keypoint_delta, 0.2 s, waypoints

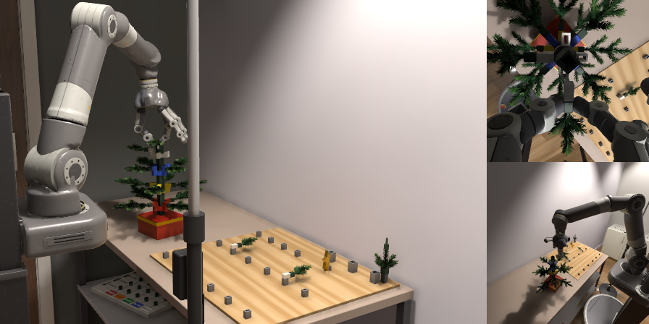R -290 329 1884, 12 99 -2, 99 -12 -5, 5, tips 0 -15 175, 30 95 176, 0 14 177, -30 96 176. Base. Camera 1436, 0 21 98, 100 -1 0

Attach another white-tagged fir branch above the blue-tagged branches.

R500508505504500500494501501t500520491i500500500m500471485r500500500 B500500500
